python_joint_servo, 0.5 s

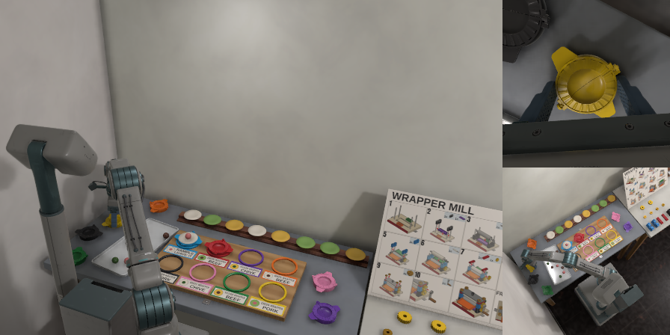R joints -44 47 -2 70 8 62 100, 513 450 21, -5 9 -100, 88 48 0, 75. Torso joints 481. Base. Camera -743 -559 1071, 84 29 -46, 34 -94 3
arm.servo_j([-0.763, 0.812, -0.027, 1.219, 0.131, 1.090, 1.752])
arm.gripper.move(0.075)
torso.move(0.481)
base.move(0.000, 0.000, 0.000)

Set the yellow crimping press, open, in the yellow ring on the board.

arm.servo_j([-0.724, 0.630, -0.043, 1.366, 0.140, 1.131, 1.741])
arm.gripper.move(0.070)
